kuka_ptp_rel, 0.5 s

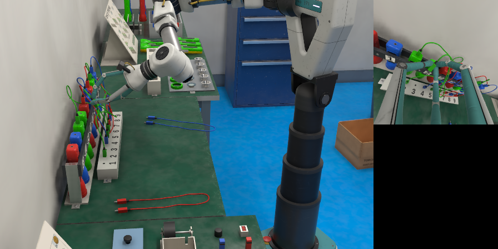R joints 84 43 -114 116 21 -97 -157, 664 -278 235, 68 -52 -52, -53 -84 15, 6, tips 0 -14 199, 6 3 198, -6 4 198. Torso joints 448. Base. Camera 1041 1111 863, -41 -79 -45, -89 46 0

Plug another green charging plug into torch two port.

PTP_REL {A1 -1.23, A2 0.47, A3 -2.53, A4 -6.81, A5 -6.11, A6 4.39, A7 0.93}
GRIP(14.9)
SET_thumb({thumb_x 0.0, thumb_y 1.7, thumb_z -1.0})
SET_index({index_x -1.9, index_y -1.6, index_z -1.4})
SET_middle({middle_x 1.6, middle_y -1.5, middle_z -1.0})
